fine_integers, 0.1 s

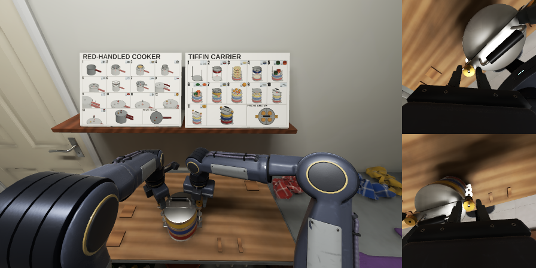R 424 7 182, 0 0 -100, -22 -98 0, 32. L 426 165 182, 0 0 -100, -79 -61 0, 32. Base. Head 0 31. Camera 63 0 723, 86 0 -51, 0 -100 0
42410,677,18171,31204,-3479,-29,3242,42579,16465,18239,28164,-13881,-16,3241,0,0,0,6,5374

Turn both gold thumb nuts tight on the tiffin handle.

42401,709,18178,31323,2378,-31,3242,42612,16527,18266,30237,-8492,-46,3240,-1,-3,2,-23,5399
